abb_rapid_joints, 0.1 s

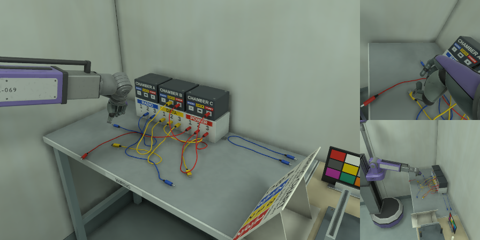R joints 2 76 91 39 -70 -59, 610 107 879, -26 15 -96, 63 78 -5, 3, tips 17 31 104, 18 64 105, 6 36 87, -8 31 78, -18 32 70. Torso joints 714. Base. Camera 71 -849 1423, 62 63 -46, 70 -71 -2
MoveAbsJ [1.9,75.7,90.8,39.1,-70.0,-59.1], vmax, fine, tool0;
g_MoveTo 3.5;
Set_thumb [17.2,31.4,103.9];
Set_index [18.4,64.0,105.0];
Set_middle [6.5,35.8,86.6];
Set_ring [-8.5,31.4,78.4];
Set_little [-18.2,31.9,70.1];
Set_torso [713.6];
Set_base [0.0,0.0,0.0];

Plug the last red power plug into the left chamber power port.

MoveAbsJ [0.3,74.1,100.4,38.4,-78.7,-73.5], vmax, fine, tool0;
g_MoveTo 3.0;
Set_thumb [16.7,31.5,103.9];
Set_index [18.4,63.9,105.0];
Set_middle [6.5,36.0,86.8];
Set_ring [-8.5,31.3,78.3];
Set_little [-17.8,32.1,70.5];
